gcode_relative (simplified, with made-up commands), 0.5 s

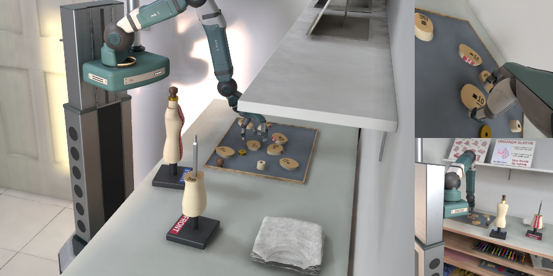R 508 287 42, 7 -7 -100, 78 62 1, 42, tips 15 8 125, 15 86 125, 6 43 74. Base. Camera 1542 -1178 861, -60 68 -42, 74 67 3

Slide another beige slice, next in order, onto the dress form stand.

G91 G1 X-0.6 Y0.1 Z-16.6 A0.0 B0.0 C0.0 S41.0
M100 (thumb) 0.0 2.0 0.0
M100 (index) 0.0 -2.6 0.0
